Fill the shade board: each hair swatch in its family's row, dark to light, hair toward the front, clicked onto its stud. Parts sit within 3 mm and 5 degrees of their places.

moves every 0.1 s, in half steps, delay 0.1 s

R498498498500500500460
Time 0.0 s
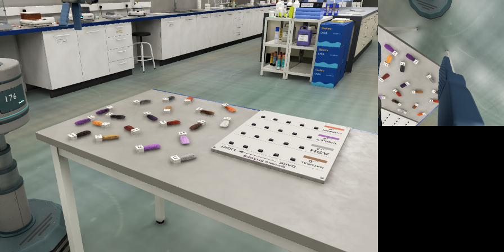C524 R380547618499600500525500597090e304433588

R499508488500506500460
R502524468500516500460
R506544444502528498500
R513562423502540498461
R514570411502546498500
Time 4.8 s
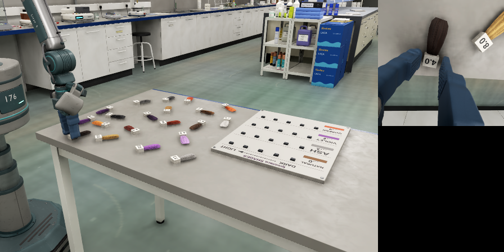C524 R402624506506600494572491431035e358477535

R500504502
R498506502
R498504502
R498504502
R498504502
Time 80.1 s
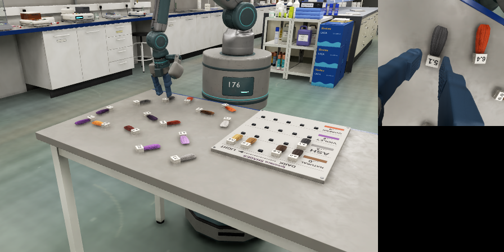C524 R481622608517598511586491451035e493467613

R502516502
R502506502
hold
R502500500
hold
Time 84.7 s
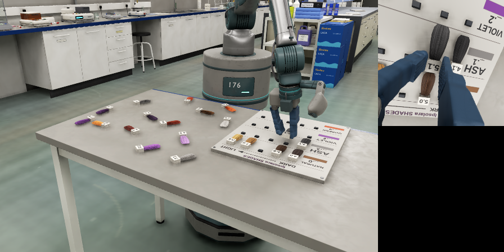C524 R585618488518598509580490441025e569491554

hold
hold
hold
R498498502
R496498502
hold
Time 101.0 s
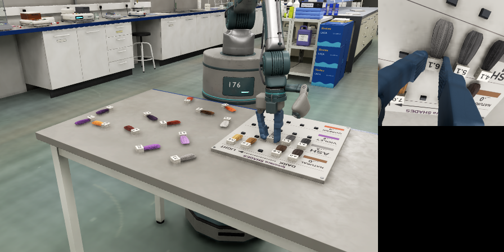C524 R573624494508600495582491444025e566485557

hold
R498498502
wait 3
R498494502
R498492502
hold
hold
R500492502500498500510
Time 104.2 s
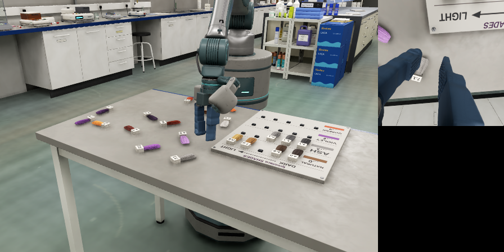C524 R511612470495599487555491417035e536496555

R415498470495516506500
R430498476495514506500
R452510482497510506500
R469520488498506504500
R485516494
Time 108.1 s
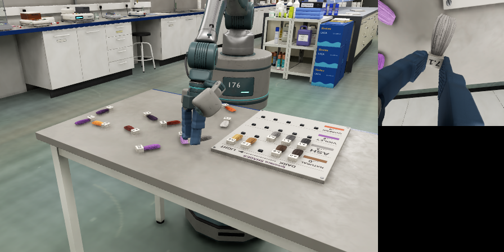C524 R510613472491598483558491419025e537492557

R589492548502482498500
R591496549500482498500
R591498549500482498500
R589498548502484500500
R589496548502484500500
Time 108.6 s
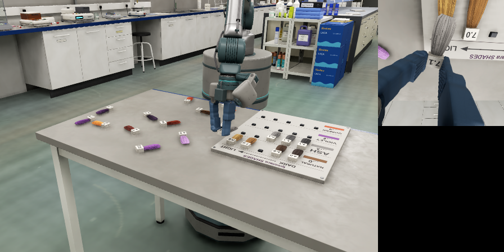C524 R534612485494598482570491429025e549479561

R591496549500482498500
R589498550500482498500
R585500550502482498500
R574508541502486500500
R559518533500488500500
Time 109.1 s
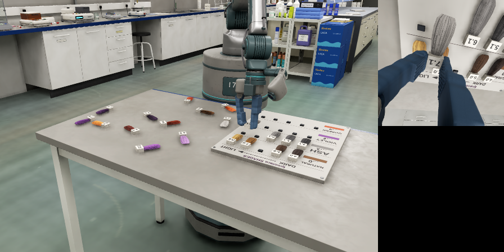C524 R557613497497598481580491441025e561472565

R538526520500492498500
R519528512
R507518507
R502504504
hold
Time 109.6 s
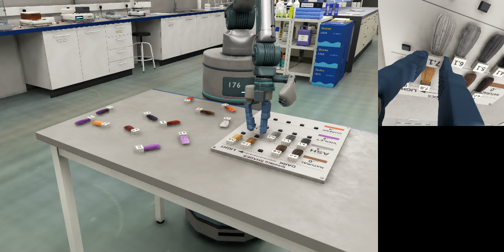C524 R563619500498598481582491444025e563474563

hold
hold
hold
R498498502
R496498502
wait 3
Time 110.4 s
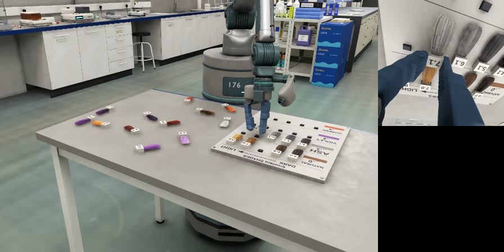C524 R562619500498598481582491444025e563474563

R500500502
R500504502500498502500
R498508502
R498508502498500502500
R500508502
R500510502
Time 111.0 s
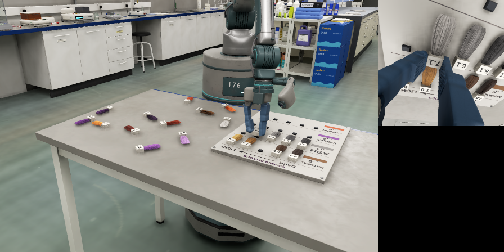C524 R562621500497598480583491445025e563476562

R500510502
R500508502
R500508502
R500512502
R500516502
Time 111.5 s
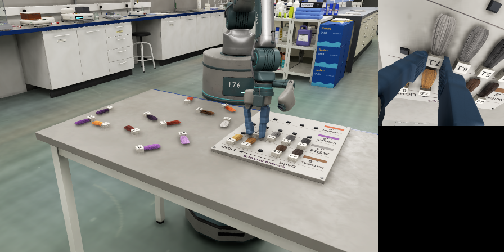C524 R562623500497598480583492445025e564477561

R500520502
R500498500500500500500
hold
hold
hold
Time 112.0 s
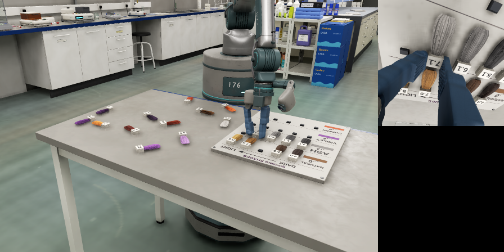C524 R562623500497598481583492445025e564477561

hold
hold
R500494500
R500492500
hold
hold
R500492500500500500510
R500494500
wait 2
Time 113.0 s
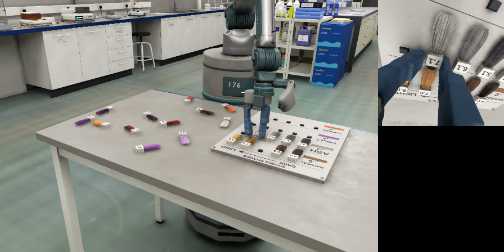C524 R562622500497598481583492444035e564477561

hold
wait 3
R500476502
R496456504
R477448511
R452456519
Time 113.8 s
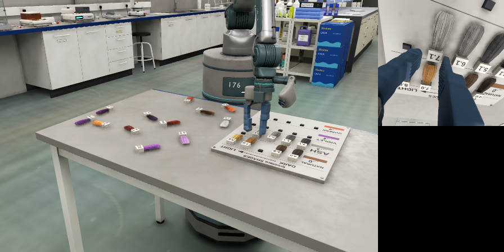C524 R561617500497598481583492445035e562472565

R423472525502502498500
R404490533504504498500
R393498534502504498500
R393498534502502498500
R395498536504502498500
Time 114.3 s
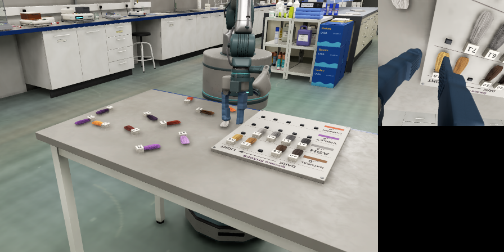C524 R538612508498598482581491443035e547468570

R395498536504504498500
R395500536
R395500536502502498500
R395498536504504498500
R395496536
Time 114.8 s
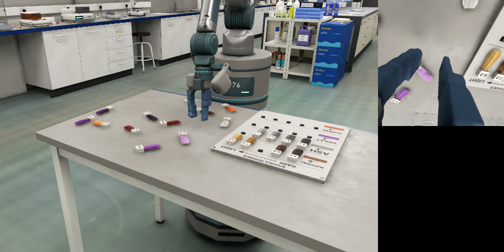C524 R509612517501599485580491440035e529469575

R395496534502504500500
R397498536504504500500
R397498536504502500500
R397498535502502498500
R397496536502504498500
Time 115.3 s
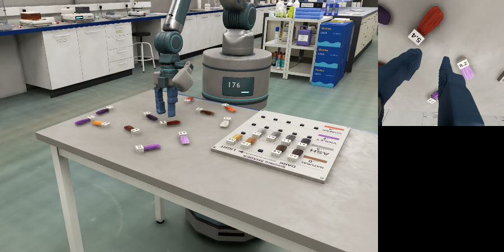C524 R480612526502599488578491438035e512473582

R397498536504504500500
R397496535504502500500
R397498535504502498500
R395498536502504500500
R397498536502504500500
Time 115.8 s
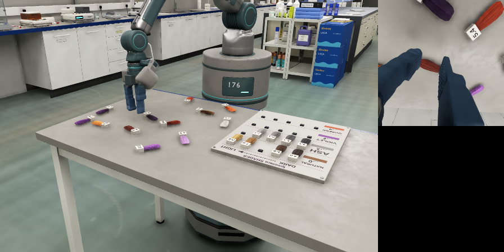C524 R451613535504599491576491436035e497482588

R399496537
R397496536502502498500
R397496536504504498500
R399498535
R414498530502502500500
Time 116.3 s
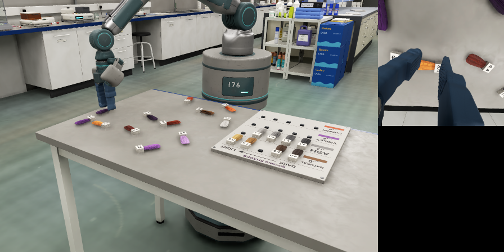C524 R422613545506600493574491434035e483497594

R431500526502502500500
R450510518502502500500
R466520512
R483516506
hold
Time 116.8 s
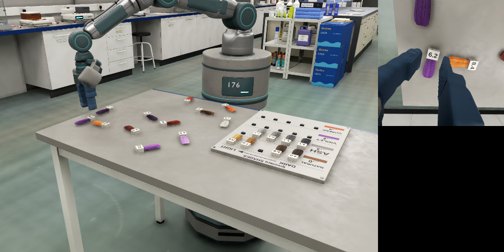C524 R406616550507600494573491432035e477511597

hold
hold
hold
hold
R504496502
R506496503
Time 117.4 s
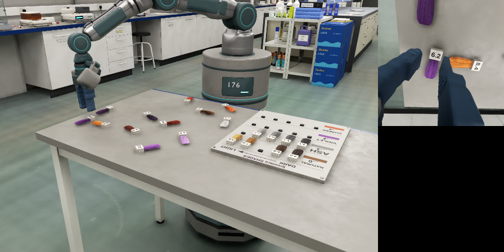C524 R406616550507600494573491432035e477511597

hold
hold
hold
R508522499500498500500
R514546498500496500500
R510546497
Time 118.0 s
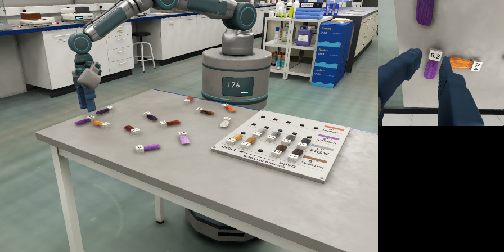C524 R407620550507600494574491433035e477513596

R504530500
R504516502
R504506504
R502500502
R502498502
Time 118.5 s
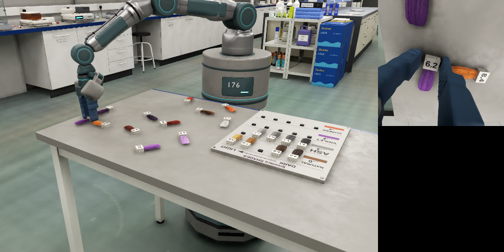C524 R408627549507600494574491434035e476517595

hold
hold
hold
R504496502500500500465
hold
hold
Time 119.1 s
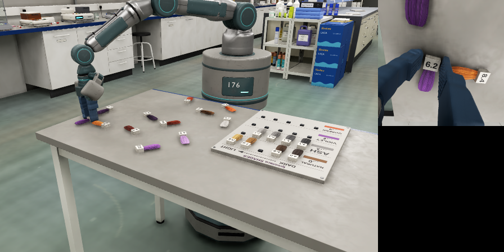C524 R408627549507600494574491434025e476517595

hold
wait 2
R502478502
R508458501498498500500
R529446497498486500500
R551448494500472500500
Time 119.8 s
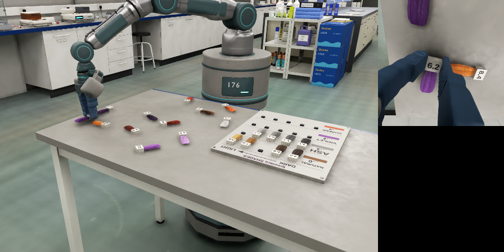C524 R409621549507600494576490435025e478509596

R582458487502458500500
R605470484502448500500
R613480481502442500500
R613488481500440498500
R613494483500440498500
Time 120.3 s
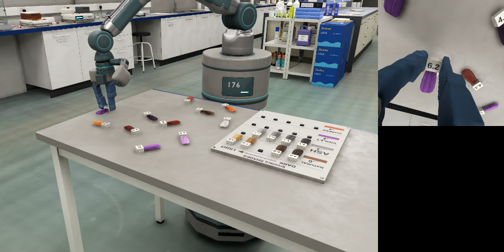C524 R434613545508600498597492475025e491488591

R613496483500440498500
R613496481502440498500
R613498481502442498500
R613498481500442498500
R613496483500442498500
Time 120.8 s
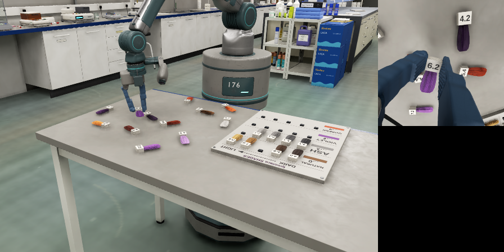C524 R467613539508600503593492537025e505477584

R611496483500442500500
R611496481500440500500
R613498481500440498500
R613498481500442498500
R611498481500442500500
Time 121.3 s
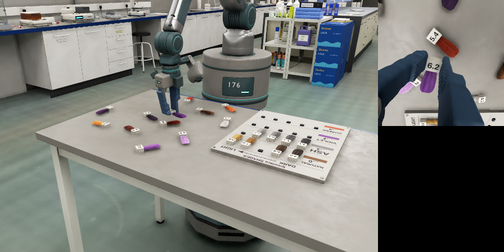C524 R494613534505600507562492578025e523471577

R611496481500442500500
R613496483500442500500
R613496483500442498500
R611496481500440498500
R611498481500440500500
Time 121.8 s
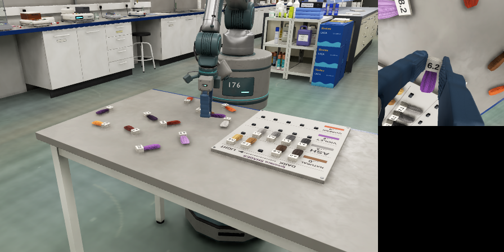C524 R525613528500600508511492599025e542467572

R613498481500442500500
R613498481500442500500
R611498481500442498500
R611498481500442498500
R611496481500442498500
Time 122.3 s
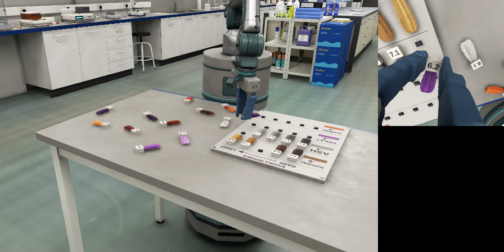C524 R555613522495600507456491589025e562468569

R607498480498442500500
R592506484498450500500
R572514488500462498500
R545518491500476498500
R523520497498488498500
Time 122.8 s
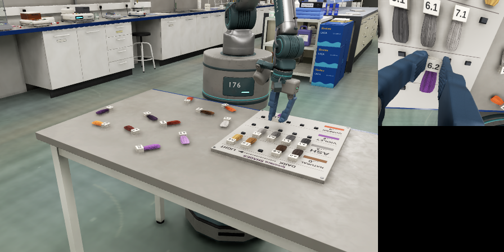C524 R580615518492600505421491561025e577471567

R506512499
hold
R498498502500500500500
hold
hold
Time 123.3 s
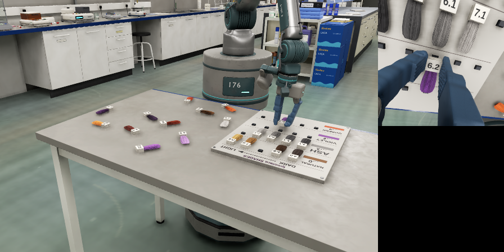C524 R581618517493600504419492558025e577473566

R498502502
R498506502
R496508502
R496508502500498502500
R496508504
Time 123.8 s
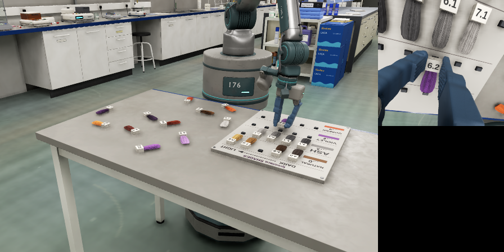C524 R581619517492600504419492558025e577474565

R498508504
R498510502
R498510502
R500508502
R500508502
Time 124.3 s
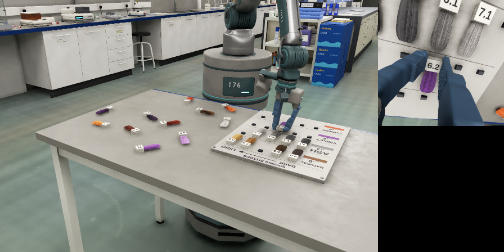C524 R581623517492600504419491557025e578476563

R498508502
R498512502
R498516502
R498520502
R500498502500500500500
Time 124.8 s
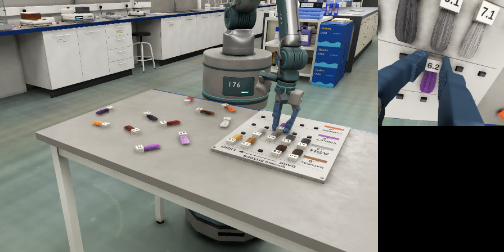C524 R581623517492600503418492557025e577477563

hold
hold
hold
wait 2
R500496504500502502500
R500494504
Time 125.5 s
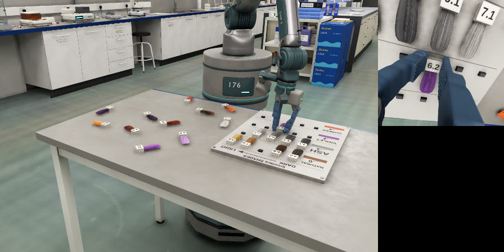C524 R581623517492600503418492557025e577477563

hold
hold
R498494504502500502510
hold
R498496504500502500500
hold
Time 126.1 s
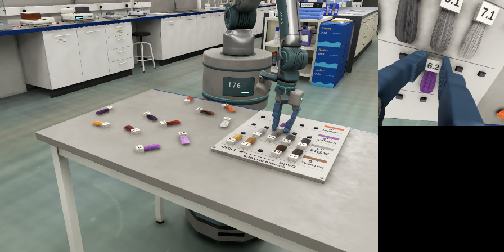C524 R581623517492600504418491557035e577476563

hold
hold
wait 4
R496498504
hold
hold
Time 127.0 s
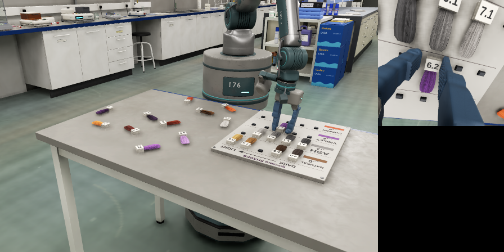C524 R580623518492600504419491557035e577476563

hold
R498476502
R494454503500502500500
R475446511500514500500
R449452522500528500500
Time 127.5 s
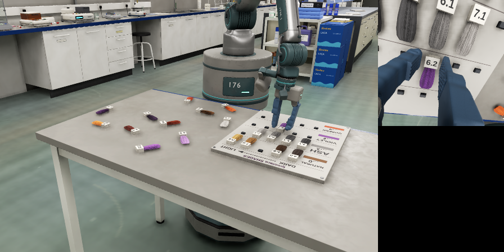C524 R579617518492600504420491559035e575471567

R420470533500544500500
R399488541500556500500
R390498544500560500500
R390498544502562500500
R390498546502562500500
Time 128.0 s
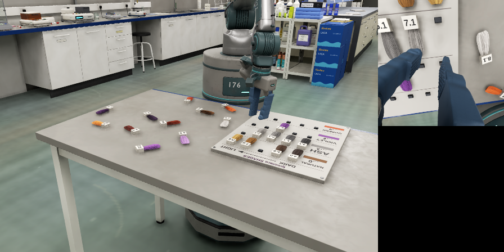C524 R555612527495600507456492589035e558465571

R390498546500562500500
R390496546500562502500
R392496546500560502500
R392498544500560502500
R392498544502562502500
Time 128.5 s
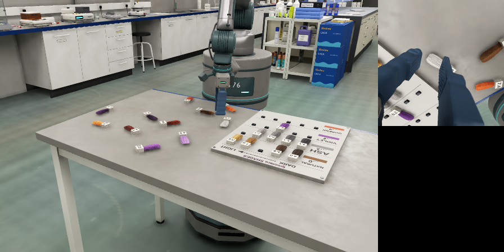C524 R525612539500600508513492599035e537463577

R392498544502562500500
R392496544500560500500
R390496544500560502500
R392496544500562502500
R392496542500562502500
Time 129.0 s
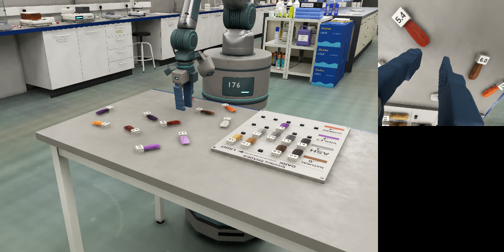C524 R495612551506600507566491575035e517465586

R392498542500560502500
R392498544500560502500
R392496544500562502500
R394496544502562502500
R394496542502560502500
